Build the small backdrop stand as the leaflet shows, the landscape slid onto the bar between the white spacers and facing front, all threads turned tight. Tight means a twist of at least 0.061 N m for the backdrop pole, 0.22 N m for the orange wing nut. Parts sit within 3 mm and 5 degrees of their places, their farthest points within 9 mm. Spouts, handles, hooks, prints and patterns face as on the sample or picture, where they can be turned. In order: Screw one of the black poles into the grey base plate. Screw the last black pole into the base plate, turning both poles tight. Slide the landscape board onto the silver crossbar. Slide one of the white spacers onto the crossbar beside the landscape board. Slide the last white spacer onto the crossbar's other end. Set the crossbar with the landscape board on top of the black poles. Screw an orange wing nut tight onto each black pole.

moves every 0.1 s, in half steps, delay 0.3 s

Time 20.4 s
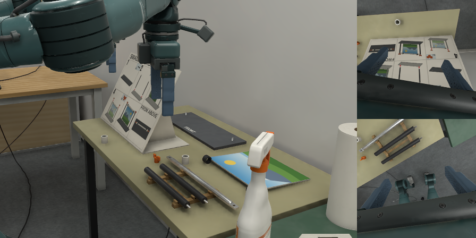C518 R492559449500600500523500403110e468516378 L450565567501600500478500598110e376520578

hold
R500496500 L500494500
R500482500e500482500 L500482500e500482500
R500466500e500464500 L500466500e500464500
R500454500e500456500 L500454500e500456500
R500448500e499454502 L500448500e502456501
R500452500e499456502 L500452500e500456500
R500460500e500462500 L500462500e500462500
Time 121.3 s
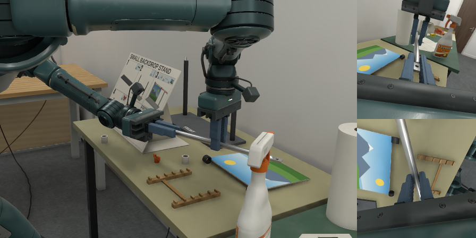C518 R523589469500600500441500419018e521509397 L500587485580501440440501420011e394555546

hold
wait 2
R500470500 L468498524e462494505
R506442500499502499493 L434498550e427486512
R532438495490510502500 L420500559e421472518
R564456489482520504500 L423500556e432464518
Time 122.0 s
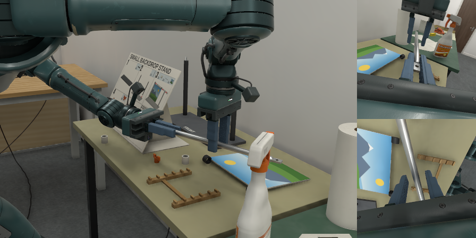C518 R523589469500600500441500419036e521509397 L500587485580501440440501420011e394554547

R583482498476528502500 L429500556e441458515
R589506509476536496500 L430500555e448458513
R571538516493536482500 L429500553e452456512
R547566518512532464500 L426500556499498499500e453454510
R518580507526522459500 L426498556
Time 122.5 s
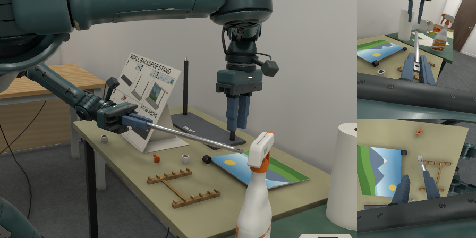C518 R538577468497599486428488432029e519505408 L478587501580501440440501420011e373543552

R493582493536512460500 L424500558
R474578478542506466500 L424500558
R463576467542502471500 L423502559
R470550474528500486500e505518452 L426500556
R486520489513500496500 L426500556
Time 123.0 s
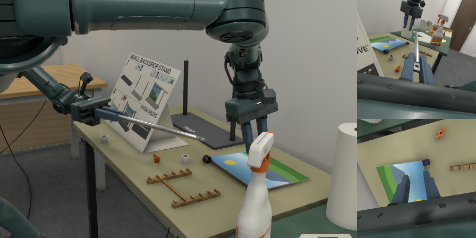C518 R545596469526596503416524451029e521511398 L457587517580501440440501420011e361530554

L451502539
R500500500
L500500500
L501498499
R501500501
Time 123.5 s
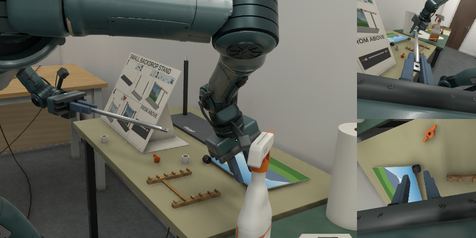C518 R540605465535592519419540457029e522513391 L440587530580501440440501420011e357523554

R507518504
R513538507
R516542507
R513532507
R506518503
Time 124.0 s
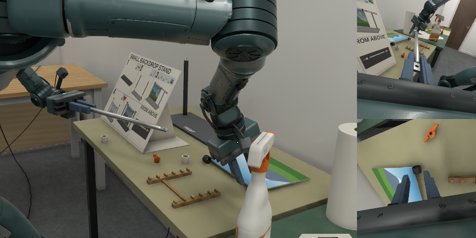C518 R541608465535592519419540457029e521516393 L440587530580501440440501420011e356523554

R501506501
hold
hold
R500500500
R501502501
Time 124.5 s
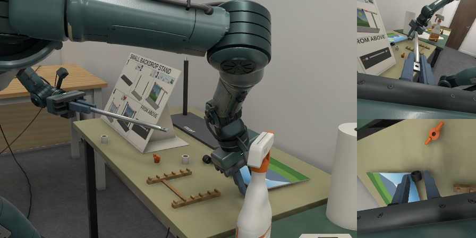C518 R543613466535592519419540457029e521519395 L440587530580501440440501420011e357523554

R503506503
R503510503
R503510503
R504508501
R500500500 L500500500500500500500
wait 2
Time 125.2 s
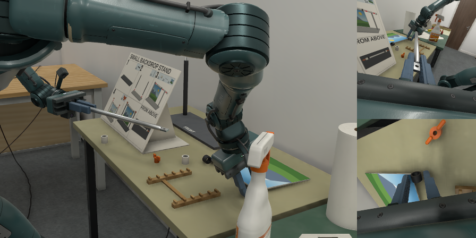C518 R544614467535592519419540457029e520520396 L440587530580501440440501420011e357523554

hold
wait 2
R500500500500500500471
R503502500
hold
hold
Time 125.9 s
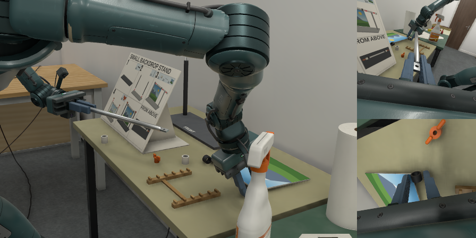C518 R544614467535592519419540457029e520520396 L440587530580501440440501420011e356523554

hold
R501488499493498510500
R501474499488498521500
R501466499486498526500
R500466497486498526500
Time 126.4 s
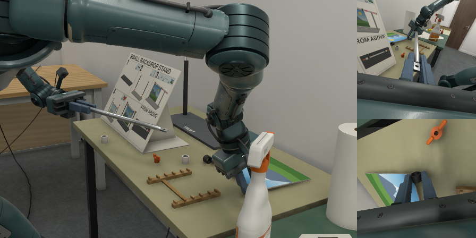C518 R544614467532593517418537456021e520519396 L440587530580501440440501420011e356523554

R500468494488496524500
R499470496488494524500
R498472493485494524500
R500472492485494524500
R500472489485492524500
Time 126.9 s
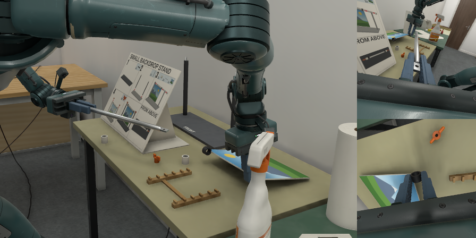C518 R544605466508600505414510450020e521516399 L440587530580501440440501420011e356523554

R500472486485488524500
R498468484483484523500
R497466480482480521500
R497462477482476521500
R498462473482472521500
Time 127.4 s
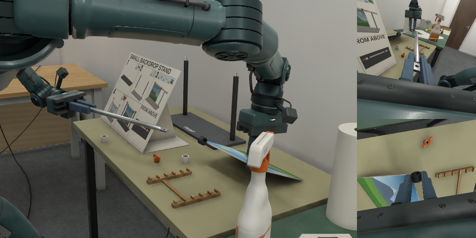C518 R544598463488599491419485443020e519516404 L440587530580501440440501420011e356523554

R498466470482468519500
R495470470483468514500 L500500500
R497482483490480507500
R500494494497494503500
hold
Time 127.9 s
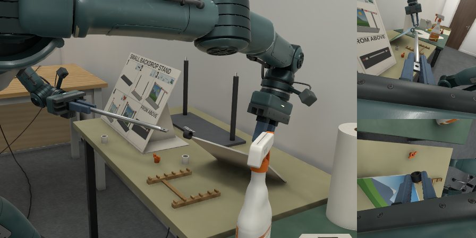C518 R543588456474591469442459429020e516516413 L440587530580501440440501420011e356523554

hold
L511500489499500499500
L521502479497500497500
L527502476
L524502478499502496500
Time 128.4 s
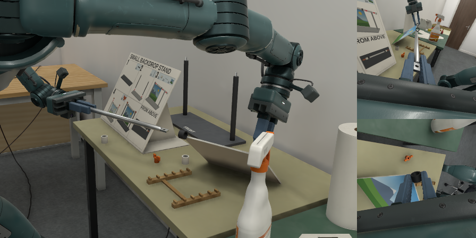C518 R543586454474590464447456428020e516515415 L441587529580501440440500420011e357523554

L513502487
L503500497
hold
hold
L501500499
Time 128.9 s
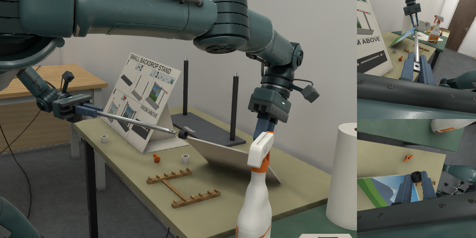C518 R543586454474590465447456428020e516515415 L446588525580499440440501420011e358527553

L507502498
L508502497
L508500497
L508498494
L508500494
L508500494
L508498494
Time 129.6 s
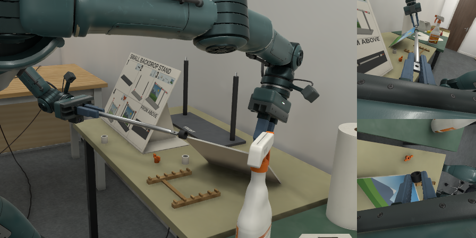C518 R543586454474590465447456428020e516515415 L447588524580499440440501420011e359528553

L510498493
L508500494
L507500493
L507498493
L508498494
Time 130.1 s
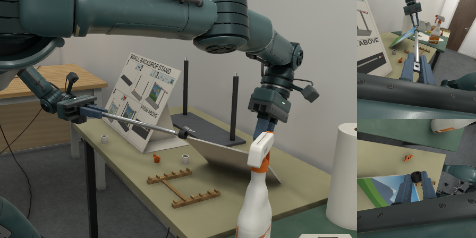C518 R543586454474590465447456428020e516515415 L450588522580499440440501420011e360529553

L508500494
L508500494
L508500494
L508500494
L507500493
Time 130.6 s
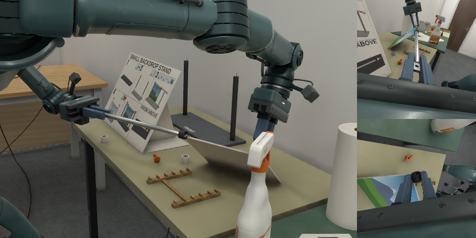C518 R543586454474590465447456428020e516515415 L452588521580499440440501420011e360531553

L506500494
hold
hold
hold
L524498481
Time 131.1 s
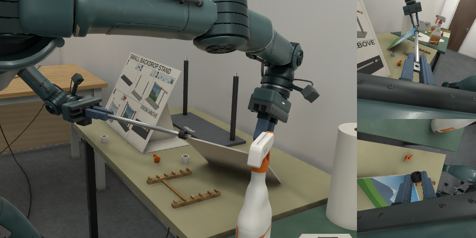C518 R543586454474590465447456428020e516515415 L454588519580498440440501420011e361532553

L546498464
L556498457
L555500458
L555500458
L555498458e535530495
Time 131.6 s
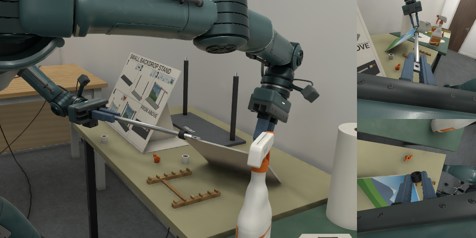C518 R543586454474590465447456428020e516515415 L463588513580499440440501420011e364537552

L555498458
L555498458
L555500458
L550500463
L531498477
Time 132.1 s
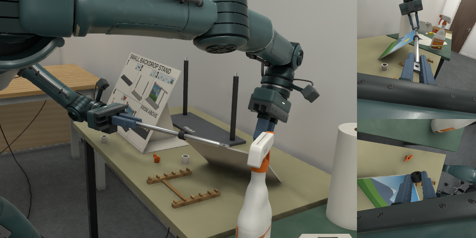C518 R543586454474590465447456428020e516515415 L478588501580498440440501420011e374546550

R500498500 L510498493
hold
hold
R499500499
hold
R499500499500502500500
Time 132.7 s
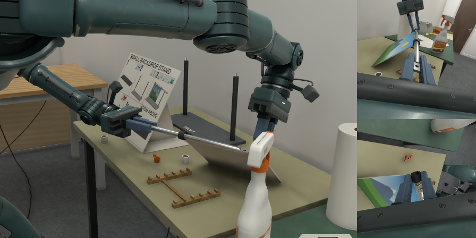C518 R543586454474590465447456428020e516515415 L485588496580499440440501420011e379550548

hold
hold
hold
L504500496
L507500493
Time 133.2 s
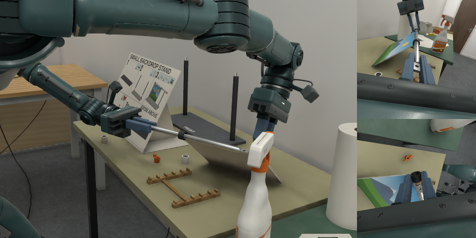C518 R543586454473590465446456428020e516515414 L485588496580499440440501420011e379550548

L508498494
L508498494
L508500494
L508500494
L508498494
L508498494
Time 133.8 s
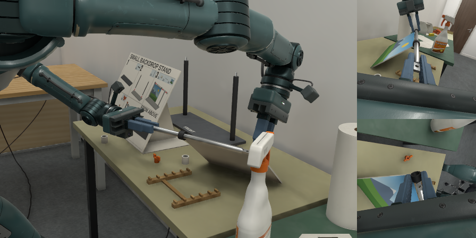C518 R543586454473590465446456428020e516515414 L487588494580499440440501420011e381552548

L508500494
L508500494
L508498491
L508498491
L508498494
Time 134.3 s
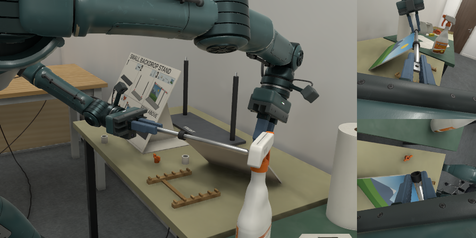C518 R543586454473590465446456428020e516515414 L489588493580499440440501420011e382553547

L508500494
L507500493
L507500493
L508500494
L508498494
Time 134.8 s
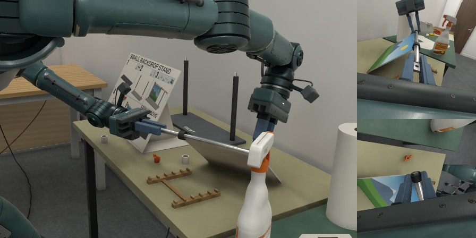C518 R543586454473590465446456428020e516515414 L492588490580499440440501420011e385554546

hold
hold
L500500500
hold
L503500497
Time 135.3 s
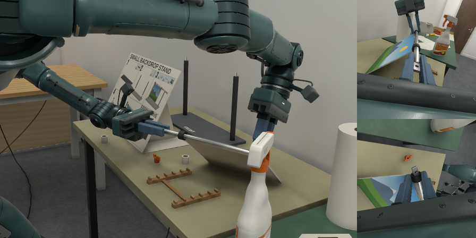C518 R543586454473590465446456428020e516515414 L493588489580499440440501420011e386555546

L513498490
L524498481e525508494
L531498477
L529500478
L517498486
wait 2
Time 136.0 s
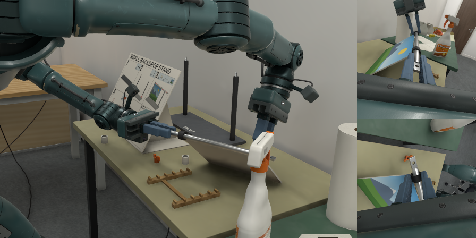C518 R543586454473590465446456428020e516515414 L498588486580499440440501420011e391557544

R500500500500500500511
hold
L500500500
hold
hold
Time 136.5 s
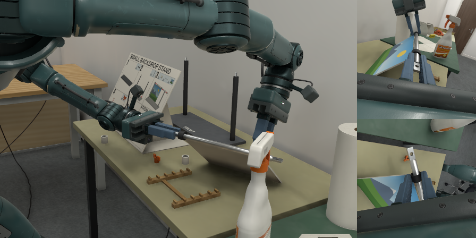C518 R543586454474590465446456428024e516515414 L500588484580499440440501420012e392558543

hold
R506470514500508494500
R507442527498522487500
R496448524501548473500e511446477 L500498500508500494500e499502499
R483474514502574460500e521440445 L500500500518500487500
R479488505504590459500 L500500500522500483500e489516486
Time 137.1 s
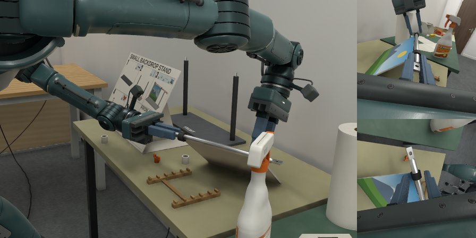C518 R544582456475591466442458431031e516511415 L500588484580499440440501420011e393558543

R479492505507594462500 L500498500524500481500
R480496506509598465500 L500498500522500483500e488516483
R482498504512600467500 L500500500521500481500
R482500502515600473500 L500500500521500481500e488516483
R482500504521600479500 L500498500522500483500
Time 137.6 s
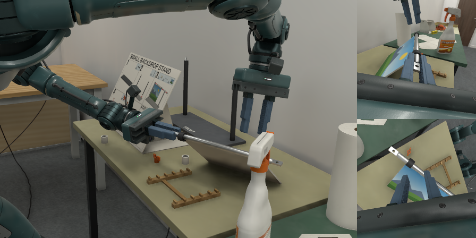C518 R540576459488597481403484484031e520500402 L500588484580500440441521422011e391560541

R482502504524600484500 L500498500514500489500
R480504506525600488500
R479504507527600493500
R476504510528596497500
R475508512533594501500e501506476
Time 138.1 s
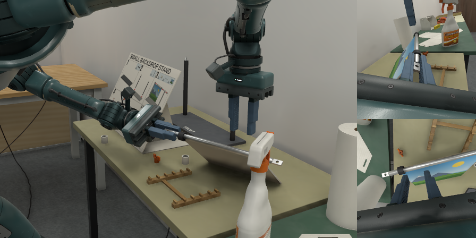C518 R534576460504600502428501570031e521492390 L500588484580500439446543428011e389563538

R472510514534592505500e508548466
R465512519535592509500e511580460
R461514523538590512500e507600470
R471512519528568511500e501582482 Le500502500
R490504507513532504500e498540493 Le497506494
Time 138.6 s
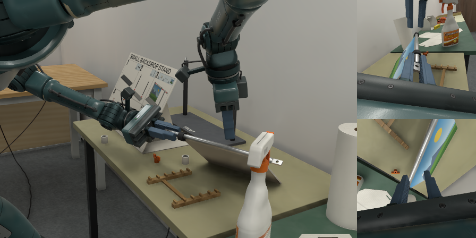C518 R527578463517596522511476597031e521495383 L500588484580500439446543428011e389563538

R500500503
hold
hold
R501514501
R503532506
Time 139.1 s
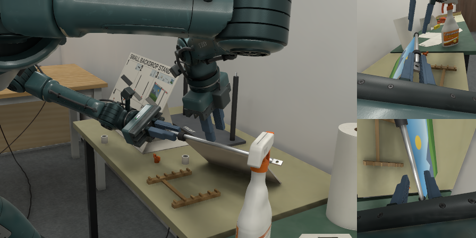C518 R522580467524592531555461574031e522510378 L500588484580500439446543428011e388564538

R506540508
R506534508
R506522506
R501512504
R503506503
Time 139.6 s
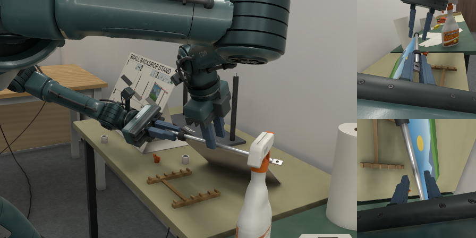C518 R523587468524592531554461574031e522514380 L500588484580500439446543428011e388564538

hold
hold
R499498499500500500469
hold
hold
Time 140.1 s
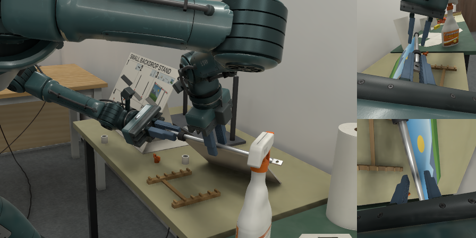C518 R523589469524592531554461574031e522516381 L500588484580500439446543428011e388564538

hold
hold
hold
hold
hold
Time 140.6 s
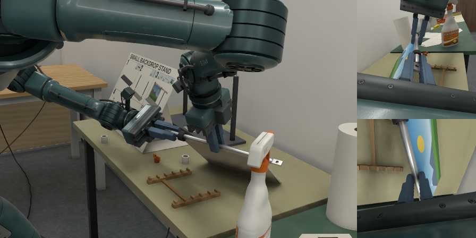C518 R523589469524592531555461574012e522515381 L500588484579500439445543428011e388564538

L500500500500498500528
hold
hold
L500500500
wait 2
L492500506
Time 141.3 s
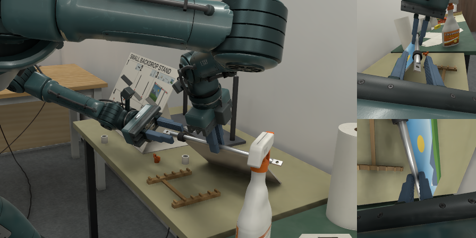C518 R523589469524592531554461574012e522515381 L500588484580500440446543428038e388564538

L464500526e460494503
L436498549e429488504
L424498558
L431498550
R500500500 L461500529
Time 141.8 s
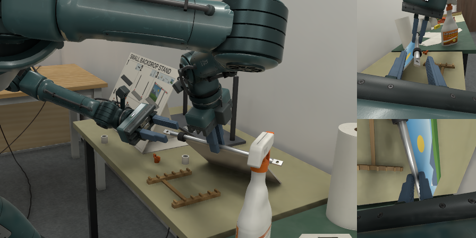C518 R523589469524592531554461574012e522515381 L495588488580500440446543428039e384563538

L489500509
hold
hold
R513478518489500509500 L506480523502500524500
R527458535479500516500 L509462545503500548500e518398582
R529454542479500516500 L509460548506496551500e522388578
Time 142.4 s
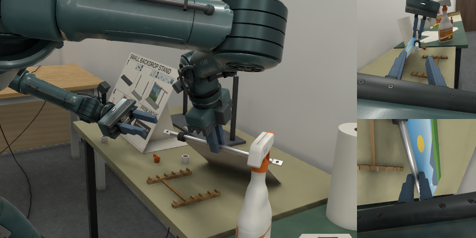C518 R523589469524592531554461574012e522515381 L483588497580500440446543428039e371558540

R523466534485500513500 L506468534505494541500e525404555
R523470531487500510500 L505468530502494538500e526410542
R523476531487500510500 L506470528502494538500e527418532
R522480532489500509500 L506472525502492538500e527428524
R523480531490500507500 L506472523502492538500
